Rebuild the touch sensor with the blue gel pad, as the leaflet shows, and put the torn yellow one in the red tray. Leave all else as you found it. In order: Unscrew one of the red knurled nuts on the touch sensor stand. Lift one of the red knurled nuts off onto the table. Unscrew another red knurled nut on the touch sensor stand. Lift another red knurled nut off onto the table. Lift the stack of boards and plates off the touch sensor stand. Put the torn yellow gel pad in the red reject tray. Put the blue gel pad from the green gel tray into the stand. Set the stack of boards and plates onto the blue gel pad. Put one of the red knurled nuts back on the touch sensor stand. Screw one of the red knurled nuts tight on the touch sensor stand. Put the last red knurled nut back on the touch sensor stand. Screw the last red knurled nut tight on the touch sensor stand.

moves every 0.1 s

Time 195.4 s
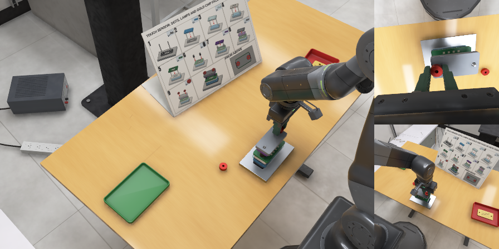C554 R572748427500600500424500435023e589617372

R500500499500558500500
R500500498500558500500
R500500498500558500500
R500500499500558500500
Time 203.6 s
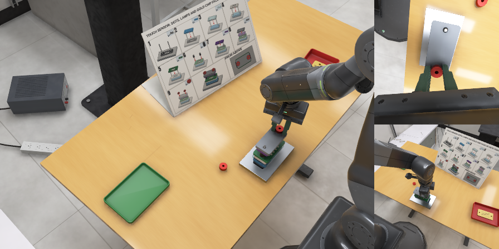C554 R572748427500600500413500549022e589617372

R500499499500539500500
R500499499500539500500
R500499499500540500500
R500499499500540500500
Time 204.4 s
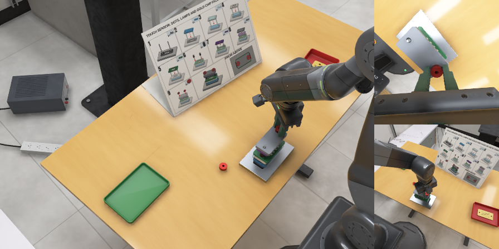C554 R572748427500600500477500597024e589617372

hold
hold
R500499499500500500516
hold
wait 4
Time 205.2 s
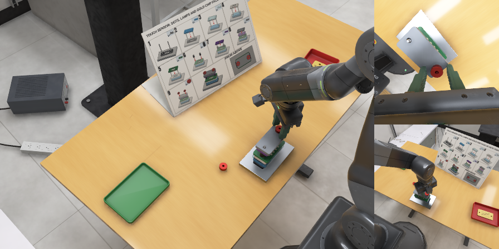C554 R572748427500600500477500597040e589617372

R501496499
R501488499
R497481498500495500500
R488477495500482500500
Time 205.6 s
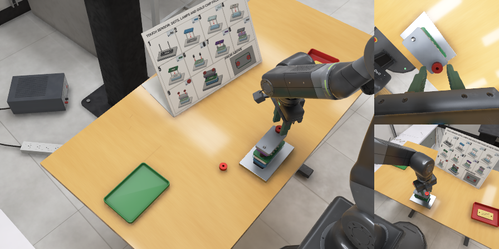C554 R571742426500600500470500595040e591615369

R479479491500468500500
R472489488500458500500
R469498486500452500500
R467500486500449500500
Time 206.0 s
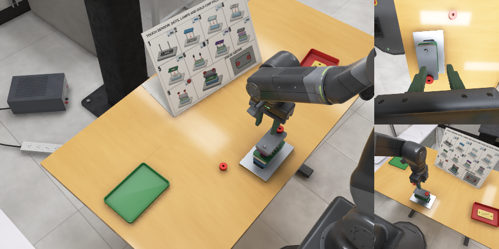C554 R558738421500600501417500556040e590614363

R467500486499449500500
R468500486499450500500
R468501486500450501500
R468505486500449501500
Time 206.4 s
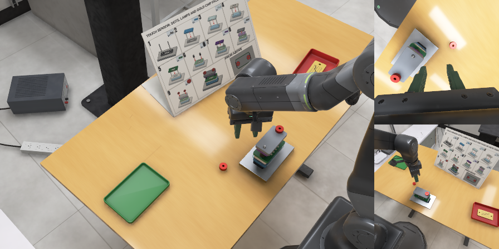C554 R543739415500600500402500481040e584615362

R469514486500451500500
R473528488500458500500
R479538491499467501500
R487542495499478501500
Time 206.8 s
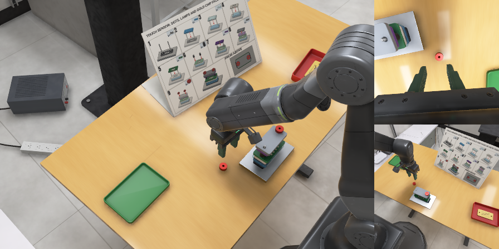C554 R532752411500600500429500430040e572620366

R493539497500489501500
R498530498500496500500
R500518499
R501507499
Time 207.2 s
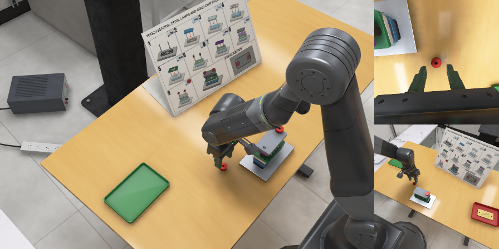C554 R530764410500600500434500425040e561627372

R502501499500500501500
hold
hold
R501509500
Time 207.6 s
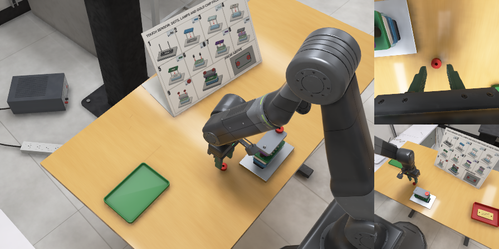C554 R531764410499600500434499425040e561627372

R501518500501500500500
R501519500
R501516499
R501509499500500500500
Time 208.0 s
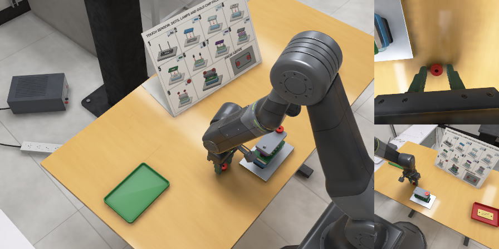C554 R531773410500600500434500425040e556631375

hold
R500499500
hold
hold
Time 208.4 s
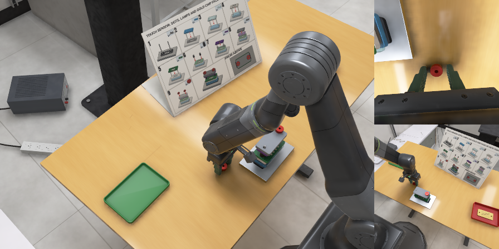C554 R531773410500600500434500425040e555632376

hold
R501499499500500500480
hold
hold
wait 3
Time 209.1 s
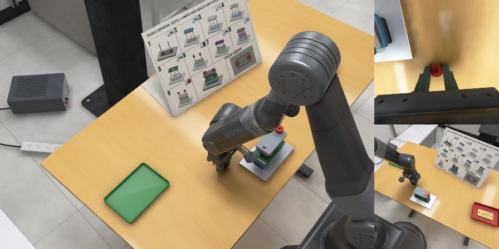C554 R531773410500600500434500425024e555632376

R501494500500500500495
R501484500
R502468500500497500500
R503451500500493500500
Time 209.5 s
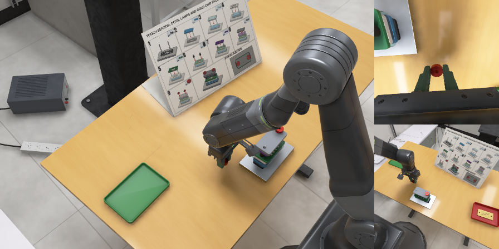C554 R531762410500600500436500423024e561627372

R508443500500482500500
R514444500500466500500
R518455501500454500500
R520472502500448499500
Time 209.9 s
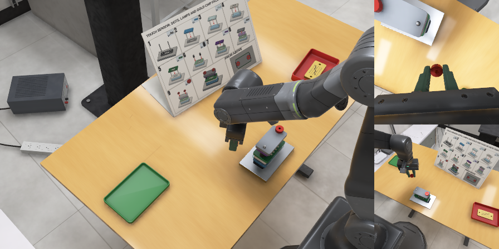C554 R537740411499600500487500401024e579617362

R521486502500445499500
R521494502500445499500
R521498501500445500500
R521500502500444500500
